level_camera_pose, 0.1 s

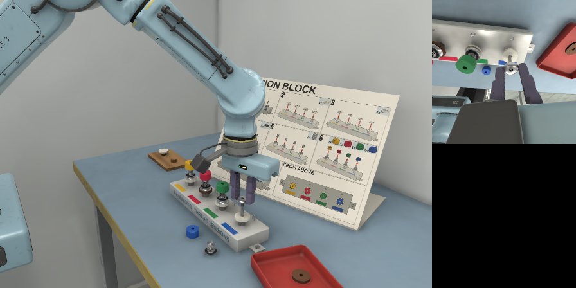R 44 330 635, -1 100 0, 77 1 -63, 23. Camera 427, 0 34 94, 100 0 0
R511583409499600500577501437023

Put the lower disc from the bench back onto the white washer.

R511583409499600500577501437000
